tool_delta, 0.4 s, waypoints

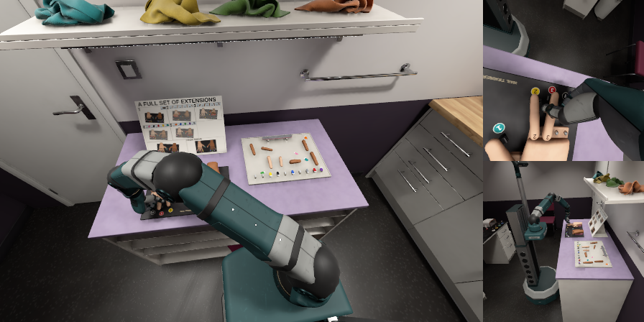R -373 731 359, 20 80 57, -35 60 -72, 0, tips 46 38 121, 20 49 121, 6 40 64. Base. Head -9 52. Camera 781, 0 78 62, 100 0 0

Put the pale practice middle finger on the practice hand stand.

R500500500t501499501i500499499m500500500 B500500500 E501500
